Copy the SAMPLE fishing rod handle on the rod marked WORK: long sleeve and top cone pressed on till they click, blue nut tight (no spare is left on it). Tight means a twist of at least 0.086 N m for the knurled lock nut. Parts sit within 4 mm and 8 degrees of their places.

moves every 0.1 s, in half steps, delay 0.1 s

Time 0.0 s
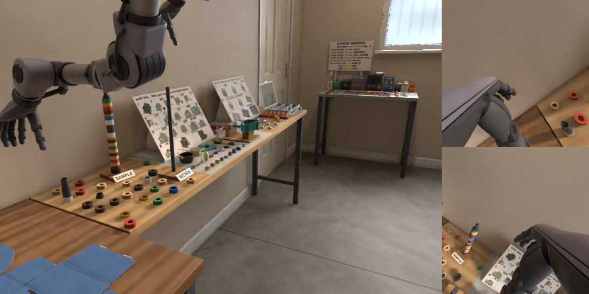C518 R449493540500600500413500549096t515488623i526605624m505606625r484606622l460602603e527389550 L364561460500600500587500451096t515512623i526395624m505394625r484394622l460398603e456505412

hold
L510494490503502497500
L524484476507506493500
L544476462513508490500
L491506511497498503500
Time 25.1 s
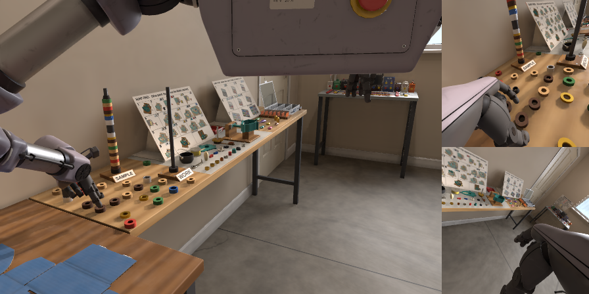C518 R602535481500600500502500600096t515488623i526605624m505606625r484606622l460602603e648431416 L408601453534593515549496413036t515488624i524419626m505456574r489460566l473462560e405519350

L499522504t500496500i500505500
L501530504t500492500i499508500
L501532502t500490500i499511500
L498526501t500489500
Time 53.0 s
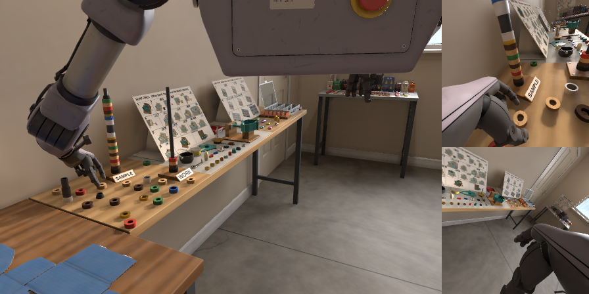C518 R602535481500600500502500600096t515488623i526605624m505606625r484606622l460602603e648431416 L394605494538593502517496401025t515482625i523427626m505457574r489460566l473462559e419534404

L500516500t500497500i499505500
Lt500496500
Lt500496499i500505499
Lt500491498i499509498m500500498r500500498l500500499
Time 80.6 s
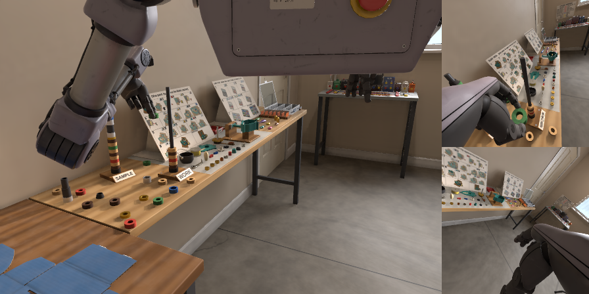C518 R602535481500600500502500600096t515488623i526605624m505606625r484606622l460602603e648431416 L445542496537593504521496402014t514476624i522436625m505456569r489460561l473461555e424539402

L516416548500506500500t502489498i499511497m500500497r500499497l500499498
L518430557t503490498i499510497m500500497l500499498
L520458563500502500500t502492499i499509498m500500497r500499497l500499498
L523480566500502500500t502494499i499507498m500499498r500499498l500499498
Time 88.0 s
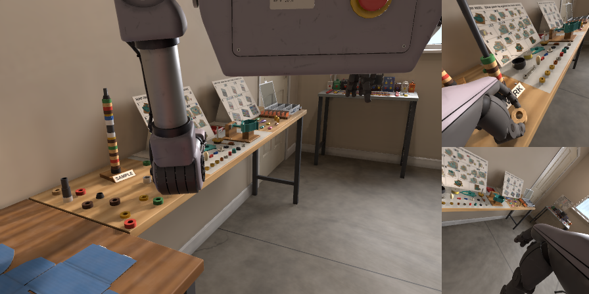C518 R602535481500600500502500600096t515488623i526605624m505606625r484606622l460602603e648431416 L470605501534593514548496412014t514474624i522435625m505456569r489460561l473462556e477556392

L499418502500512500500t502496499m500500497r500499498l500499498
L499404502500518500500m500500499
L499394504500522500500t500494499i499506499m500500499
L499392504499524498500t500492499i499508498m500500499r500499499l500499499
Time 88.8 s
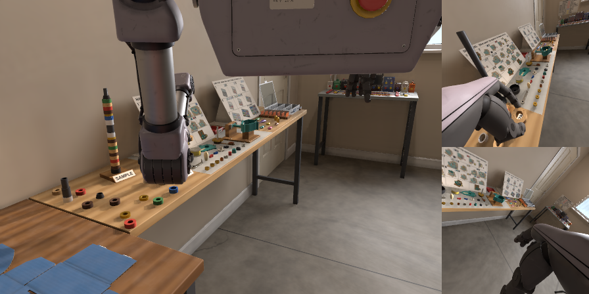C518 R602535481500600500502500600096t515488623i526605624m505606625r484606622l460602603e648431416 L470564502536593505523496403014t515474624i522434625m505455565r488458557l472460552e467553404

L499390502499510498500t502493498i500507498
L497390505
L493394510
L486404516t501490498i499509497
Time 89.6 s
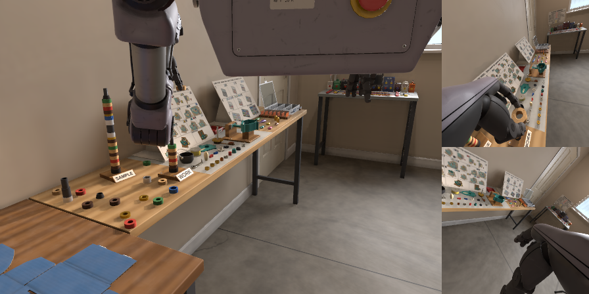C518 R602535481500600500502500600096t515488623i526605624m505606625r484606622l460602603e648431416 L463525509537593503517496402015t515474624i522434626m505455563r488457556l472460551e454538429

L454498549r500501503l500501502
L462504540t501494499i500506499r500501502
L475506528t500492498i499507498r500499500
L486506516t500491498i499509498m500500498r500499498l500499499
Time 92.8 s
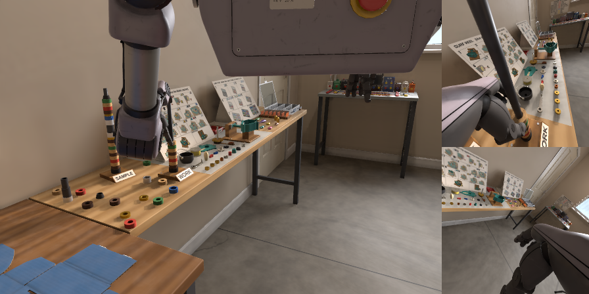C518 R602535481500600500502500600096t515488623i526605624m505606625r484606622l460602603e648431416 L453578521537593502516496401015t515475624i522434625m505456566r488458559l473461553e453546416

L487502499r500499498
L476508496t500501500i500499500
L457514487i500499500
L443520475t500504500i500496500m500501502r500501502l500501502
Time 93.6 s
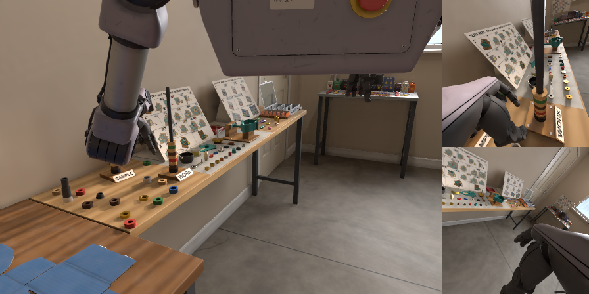C518 R602535481500600500502500600096t515488623i526605624m505606625r484606622l460602603e648431416 L435585509537593502516496401029t515484624i523424626m505456569r489459562l473461555e435545401

L455524409m500500503l500501504
L460522410r500500502
L461522407m500500501r500500501
L462522409
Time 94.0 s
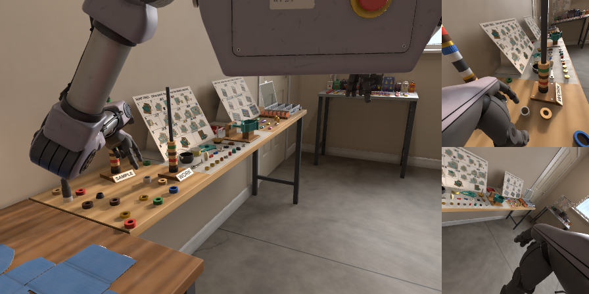C518 R602535481500600500502500600096t515488623i526605624m505606625r484606622l460602603e648431416 L426590489537593502516496401035t515488624i524419626m505457573r489460566l473462559e419540380

L462522411
L467522420
L472522431
L478520446
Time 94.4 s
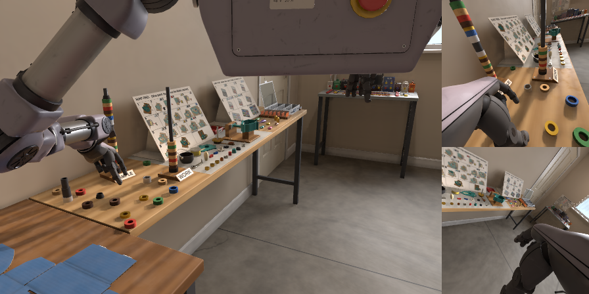C518 R602535481500600500502500600096t515488623i526605624m505606625r484606622l460602603e648431416 L418594471537593502516496401035t515488624i524419626m505457574r489460566l473462560e407527366

L485520461
L489520476
L495518489
L499516498
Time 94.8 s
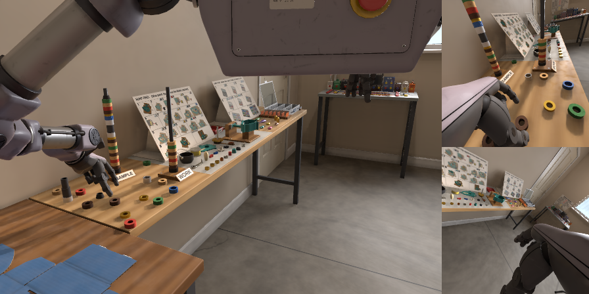C518 R602535481500600500502500600096t515488623i526605624m505606625r484606622l460602603e648431416 L415599464537593502516496401035t515488624i524419626m505457574r489460566l473462560e405524362

L500512500
L500506500
L500502500
hold
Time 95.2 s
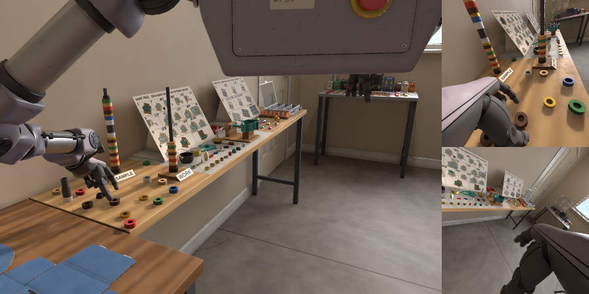C518 R602535481500600500502500600096t515488623i526605624m505606625r484606622l460602603e648431416 L415601464537593502516496401035t515488624i524419626m505457574r489460566l473462560e407526362

hold
L499510502t500498500i500502500
L497522505t500495500i499505500
L499528504t500491500i499508500
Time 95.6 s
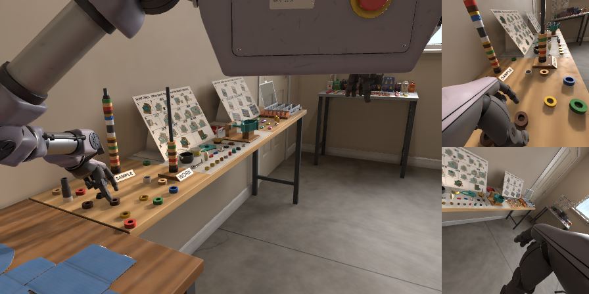C518 R602535481500600500502500600096t515488623i526605624m505606625r484606622l460602603e648431416 L414603464537593502516496401033t515487624i523421626m505457574r489460566l473462560e408528363

L501530504t500489500i499510500
L501524502t500490500i499510500
L500514500t500493500i499505500
L498508499t500498500i499504500
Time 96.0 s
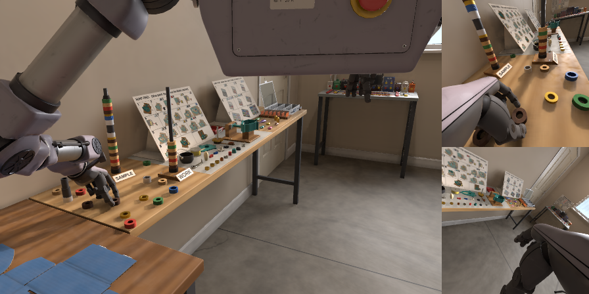C518 R602535481500600500502500600096t515488623i526605624m505606625r484606622l460602603e648431416 L415608465538593502516496401016t515475624i522432626m505457574r489460566l473462560e412532365

Lt500501500i500501500
Lt500498500i500506499
Lt499493498i499509497m500500497r500500497l500500498
L502500499t500490498i499511497
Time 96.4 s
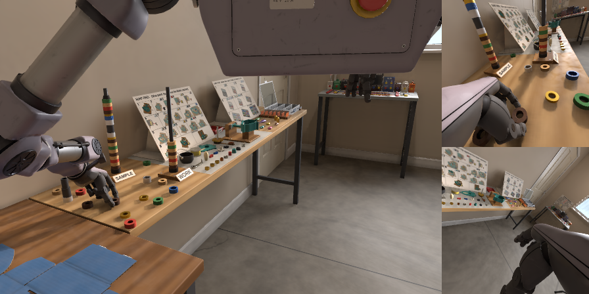C518 R602535481500600500502500600096t515488623i526605624m505606625r484606622l460602603e648431416 L414608465537593502516496401015t516475624i522434625m505457573r489460565l473462559e412532365

L502492499m500500497r500500497l500500497
L501480502i499508498m500500497r500500497
L502462506t501494499i499505499m500500497l500500498
L507446509t502496499i500504499m500500497r500500497l500500498
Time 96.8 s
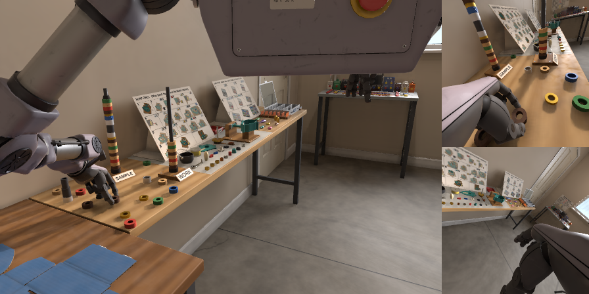C518 R602535481500600500502500600096t515488623i526605624m505606625r484606622l460602603e648431416 L415604465537593502516496401014t514475624i522434625m505456569r489460561l473462556e410530364

L511426518m500500497r500499498l500500498
L518412526t502494499i500505499l500499498
L523404535t501493499i500506499m500499498r500499499
L526404538t500492498i499508498m500499498r500499498l500499498
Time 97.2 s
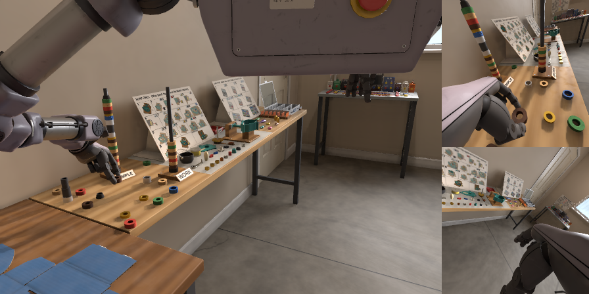C518 R602535481500600500502500600096t515488623i526605624m505606625r484606622l460602603e648431416 L418586470537593502516496401015t515475624i522434626m505456566r488459559l473462554e401520366

L528404540t500491498i499509497m500499498
L529406542t501490498i499510497m500500498r500499498l500499498
L529406544i499510497m500500498r500499498
L529408542
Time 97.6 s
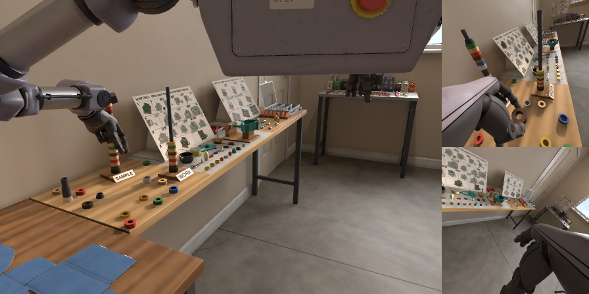C518 R602535481500600500502500600096t515488623i526605624m505606625r484606622l460602603e648431416 L424565479537593502516496401014t514474624i522435625m505455564r488458557l472461552e396512373

L529408544l500499499
L529408544
L532410547
L535410550t502493499i499507499
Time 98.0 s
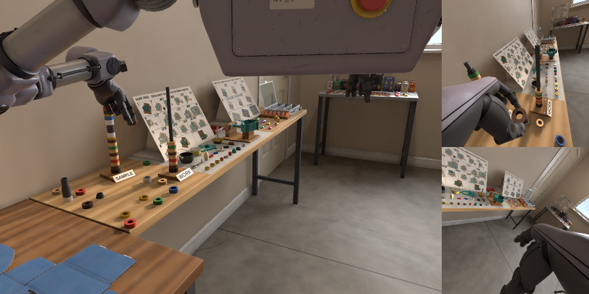C518 R602535481500600500502500600096t515488623i526605624m505606625r484606622l460602603e648431416 L431546489537593502516496401014t514474624i522435625m505455563r488457556l472460551e399517384

L539418555t503492498i500508498
L541424563t503491498i499509497
L548436572i499509497
L551450575t501492499i499508498
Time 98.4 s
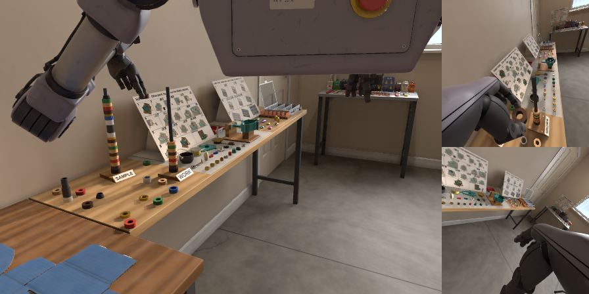C518 R602535481500600500502500600096t515488623i526605624m505606625r484606622l460602603e648431416 L439529502538593503516496401015t515475624i522435625m505455563r488457556l472460551e418531409

L552468573t501490498i499509498
L546486568i499510497
L539498555t502489498i499511497
L531504543t502491498i499510497
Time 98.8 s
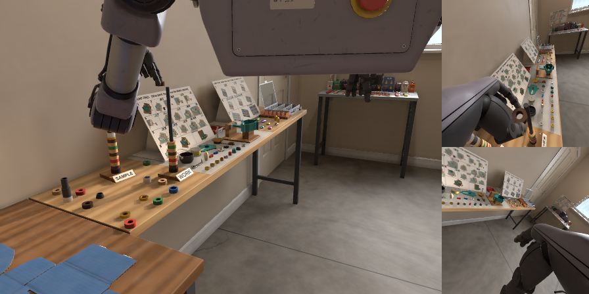C518 R602535481500600500502500600096t515488623i526605624m505606625r484606622l460602603e648431416 L450524516538593502516496401014t514475624i522435625m505455563r488457556l472460551e441533429

L521506529t502492498i499509498
L511506518t502495499i500505499m500500501r500500501l500500501
L505504509t502496499i500504499m500500502r500501502l500501502
Lm500501503r500501503l500501503
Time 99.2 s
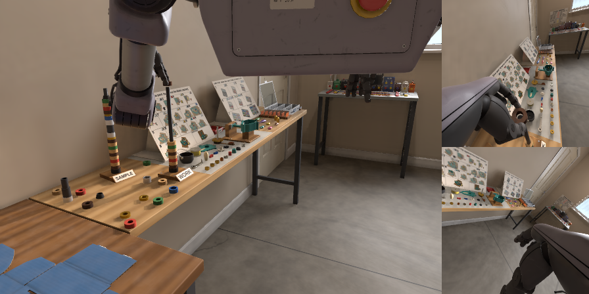C518 R602535481500600500502500600096t515488623i526605624m505606625r484606622l460602603e648431416 L453525520537593502516496401015t515475624i522434626m505455564r488457557l472460552e447532433

Lt501495499m500501503r500501503l500501502
Lm500500503l500501502
Lt500494499
L498502501i499505499
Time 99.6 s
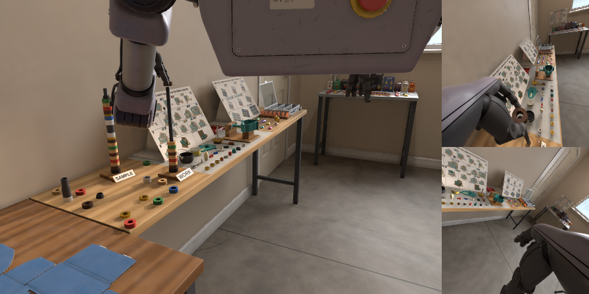C518 R602535481500600500502500600096t515488623i526605624m505606625r484606622l460602603e648431416 L453525521537593502516496401015t515475624i522434626m505456567r488458559l473461554e447532433

L498506501
L498510499
L499514498
L500528500
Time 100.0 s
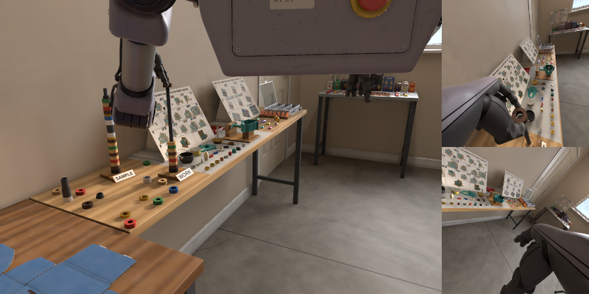C518 R602535481500600500502500600096t515488623i526605624m505606625r484606622l460602603e648431416 L452527520537593502516496401015t515475624i522434626m505456568r488458560l473461555e447533432

L500546500
L500568500t501496500
L500586500
L500598500t501495499r500500501
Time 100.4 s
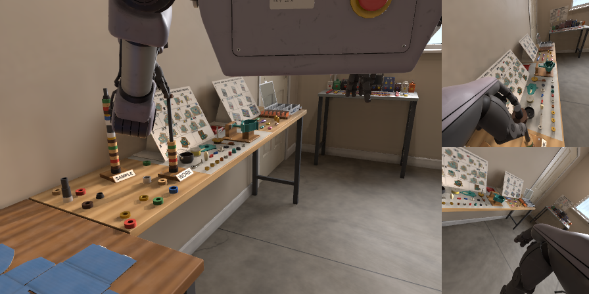C518 R602535481500600500502500600096t515488623i526605624m505606625r484606622l460602603e648431416 L452541521537593502516496401015t515475624i522434626m505456568r488458560l473461555e448538427

L500600500t501495499
L500598500
L500598500
L500586500
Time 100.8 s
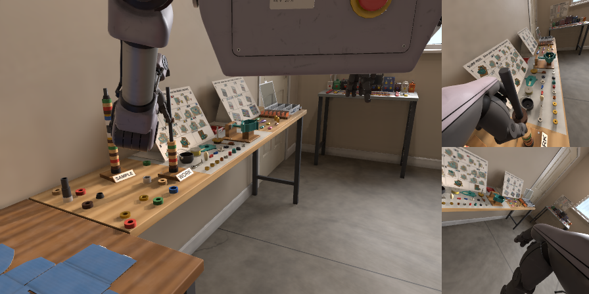C518 R602535481500600500502500600096t515488623i526605624m505606625r484606622l460602603e648431416 L452562521538593502516496401015t515475624i522434626m505456568r488458560l473461555e450543419

L500574500t501496499i500504499m500501501
L500552500r500501501l500500501
L499534498t501497499
L500516500t501495499
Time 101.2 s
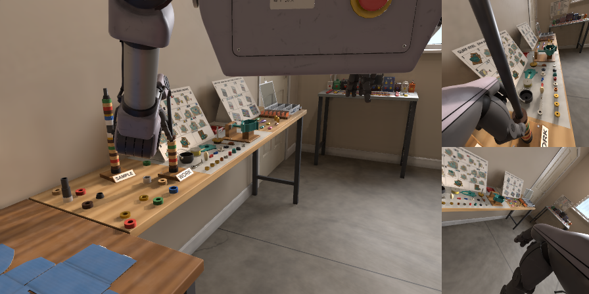C518 R602535481500600500502500600096t515488623i526605624m505606625r484606622l460602603e648431416 L452575521538593502516496401015t515476624i522434626m505457568r489459561l473461555e452545417

L500504500
Lr500500499
Lt501494499i500505499l500500499
Lm500500499
Lt500499501i500499501
Lt500508502i501486502m500500501r500500501
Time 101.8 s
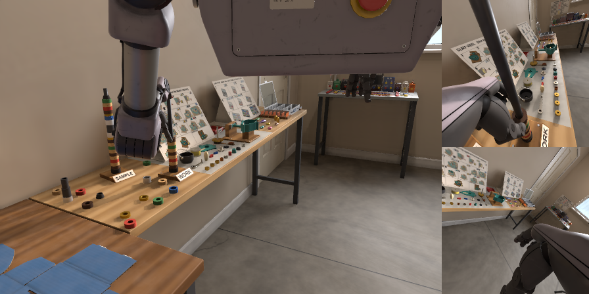C518 R602535481500600500502500600096t515488623i526605624m505606625r484606622l460602603e648431416 L452575521537593502516496401015t515475624i522434626m505457568r489459560l473461555e452545417

Lt500522502i503470501m500500504r500500503l500501502
Lt500534498i503466498m500500506r500501505l500501503
Lt500529497i502478497l500501504
Li501488497r500500503l500500503
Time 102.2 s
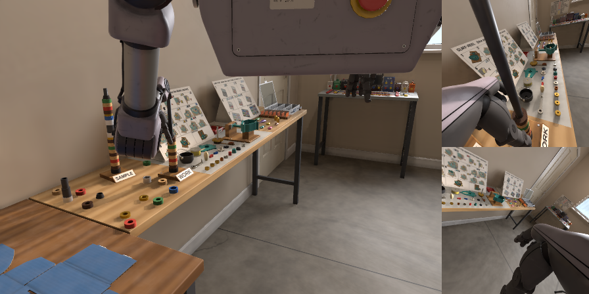C518 R602535481500600500502500600096t515488623i526605624m505606625r484606622l460602603e648431416 L452575521537593502516496401062t515505625i525400626m505457573r489460565l473462557e452545417

Ll500500502
hold
hold
L489504499t500494501i500502500
L478508496t500491501i499505501
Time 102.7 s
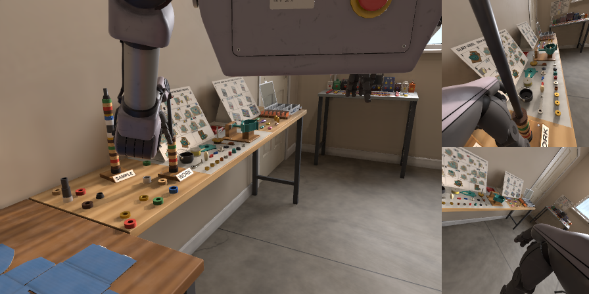C518 R602535481500600500502500600096t515488623i526605624m505606625r484606622l460602603e648431416 L452576521537593502516496401070t515511623i526396625m505457574r489460566l473462559e452545416

L460518482t500489501i499508501
L447526467t500489500i499509501
L440536444t500489494i499511500
L444542427t500489490i499511496
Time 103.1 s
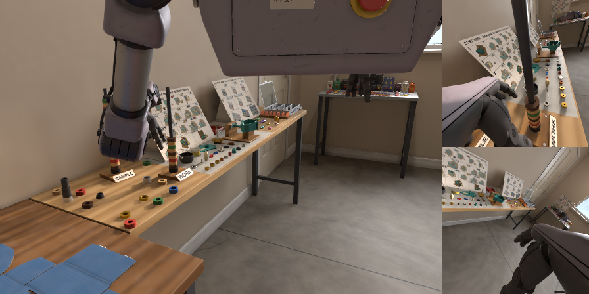C518 R602535481500600500502500600096t515488623i526605624m505606625r484606622l460602603e648431416 L441581514537593502516496401049t515496624i525407626m505457574r489460566l473462559e442546409

L457544415502500499500t500489486i499511491
L470544409t500490489i499510487
L483544405502500499500t500496494i499509488
L493544404t500497497i500504493
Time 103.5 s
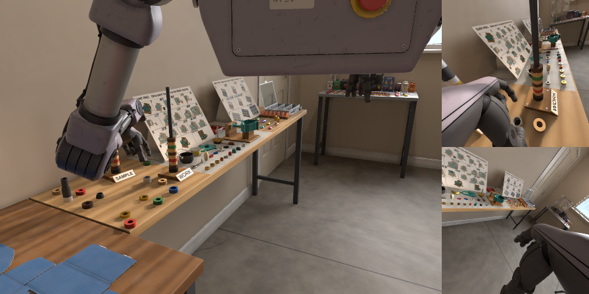C518 R602535481500600500502500600096t515488623i526605624m505606625r484606622l460602603e648431416 L434590495537593504516497401029t515483610i524422613m505457574r489460566l473462559e431546388

L503542408t500498499i500503497
L509540416t500497499i500499500
L511536430t501495499i500502500m500500499r500500499l500500499
L511530445t500499500m500500501r500501500l500500501
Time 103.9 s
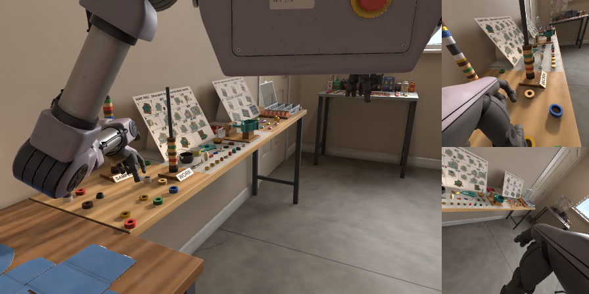C518 R602535481500600500502500600096t515488623i526605624m505606625r484606622l460602603e648431416 L435599477537593504516497401025t515480608i524423610m505457574r489460566l473462559e427544369

L508526462502500499500t500499500i500500499l500500501
L506524477t500497499i500503498m500500499r500500499l500500499
L503520489t500501500i500502499m500499500r500499500l500500499
L501516498i500502500l500500499
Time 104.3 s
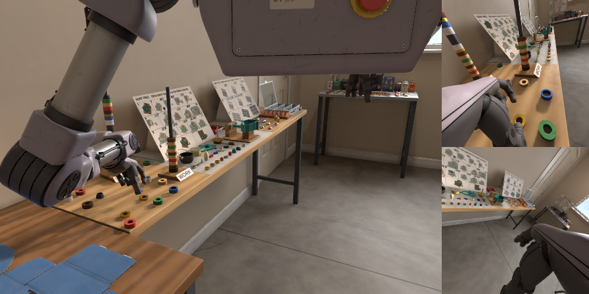C518 R602535481500600500502500600096t515488623i526605624m505606625r484606622l460602603e648431416 L437604471537593505516498401022t516478608i523426609m505456573r489460565l473462559e428544364

L500510500i500500501m500500501r500500501l500500501
L501506502
hold
L500502500
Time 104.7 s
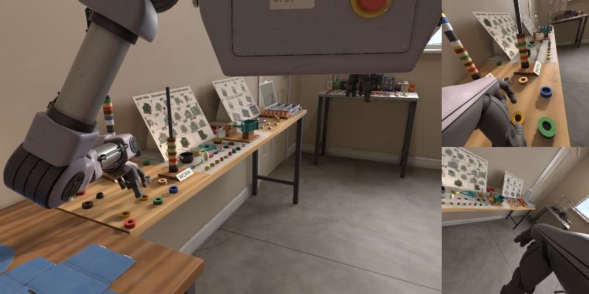C518 R602535481500600500502500600096t515488623i526605624m505606625r484606622l460602603e648431416 L437605471537593505516498401024t515481608i523426610m505456574r489460566l473462560e429545364

hold
hold
L499510502
L497520505
L499528504
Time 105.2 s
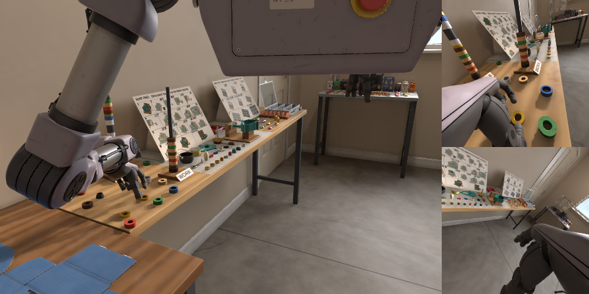C518 R602535481500600500502500600096t515488623i526605624m505606625r484606622l460602603e648431416 L436608471537593504516498401024t515481608i523426610m505456574r489460566l473462560e430546365

L499530502
L501524502
L500514500
hold
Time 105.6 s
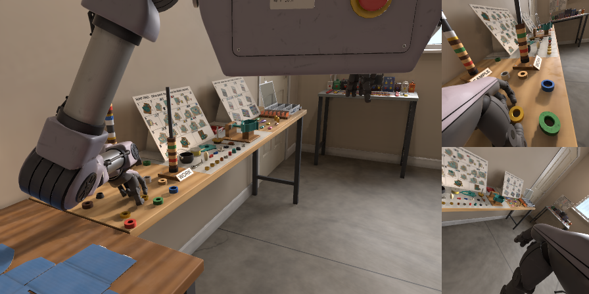C518 R602535481500600500502500600096t515488623i526605624m505606625r484606622l460602603e648431416 L436612472537593505516498401024t516481608i523426610m505456574r489460566l473462560e432547367

L500506500
hold
Lt498500501
Lt499498501i500502500
L501504498t499494501i500505500
Lt499494501
Li500505500
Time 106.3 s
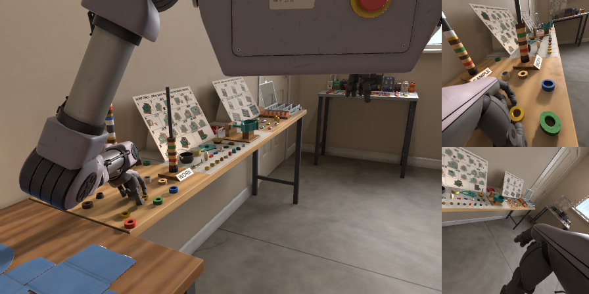C518 R602535481500600500502500600096t515488623i526605624m505606625r484606622l460602603e648431416 L436612472537593504516498401020t517478608i523431609m505456574r489460566l473462560e432547367

L500504500500500500500i500504500
hold
Li500502500
Lt499497500
Lt499496500
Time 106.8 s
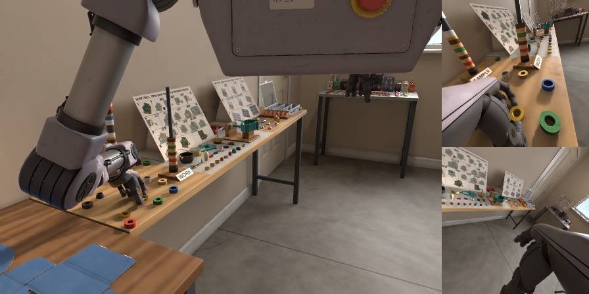C518 R602535481500600500502500600096t515488623i526605624m505606625r484606622l460602603e648431416 L436612472537593504516498401016t517476608i523434610m505456574r489460566l473462560e432547367

Lt499500500
Lt499498500i500504499m500500498r500500498l500500499
Lt499497499i500505498m500500497r500500497l500500497
Lm500500497
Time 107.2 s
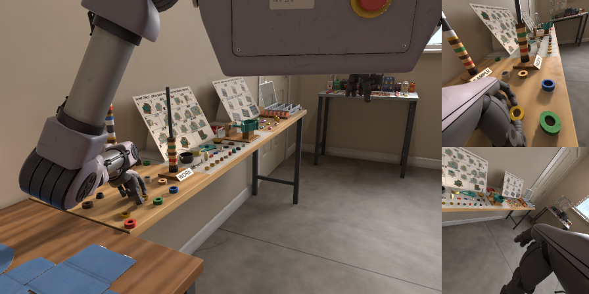C518 R602535481500600500502500600096t515488623i526605624m505606625r484606622l460602603e648431416 L436612472537593504516498401015t517475608i522435609m505456573r489460565l473462559e432547367

Lt499495499i500505498m500500497r500500497
Lm500500497r500500497l500500498
Lm500500497l500500498
Lm500500497r500500497l500500498
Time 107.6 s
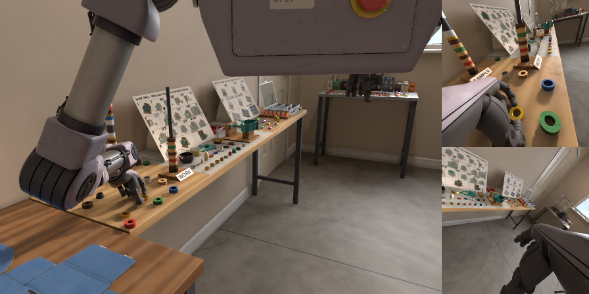C518 R602535481500600500502500600096t515488623i526605624m505606625r484606622l460602603e648431416 L436612472537593504516498401013t517474607i522436609m505456569r489460561l473462556e432547367

Lm500500497l500500498
hold
Lm500500497r500499497l500499498
L500502500
L500496500
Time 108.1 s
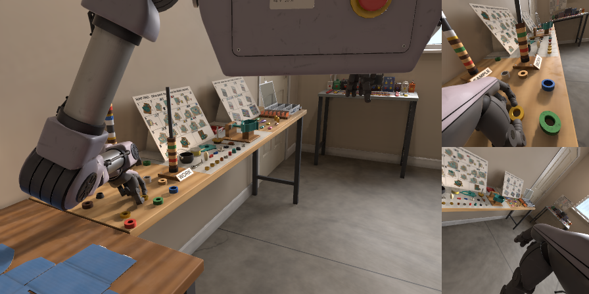C518 R602535481500600500502500600096t515488623i526605624m505606625r484606622l460602603e648431416 L436612472537593504516498401013t517474607i522436609m505456566r489460559l473462553e432547367

L501488502m500499498r500499499l500499498
L501474502t501497499r500498499
L501458504t501499500i500503499m500499500r500499501l500499500
L502436508m500500503r500500502l500500502
